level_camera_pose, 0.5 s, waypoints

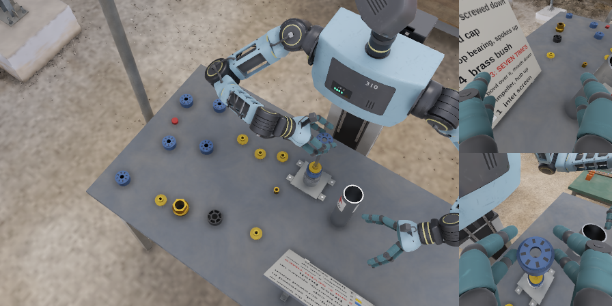R 255 1160 635, 87 50 2, 2 0 -100, 45, tips 19 -30 131, 19 31 131, -19 31 131, -19 -32 131. L 369 1255 350, -87 50 2, 2 0 100, 112, tips 19 66 131, 19 -66 131, -19 -66 131, -19 66 131. Base. Camera 1477, -3 89 45, 100 3 0
R564790409587550502502500400045t500500500i500500500m500500500r500500500 L592814338413550502502500600112t500500500i500500500m500500500r500500500 B500500500

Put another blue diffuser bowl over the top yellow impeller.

R564807409587550502502500400045t500499500m500487498r500513497
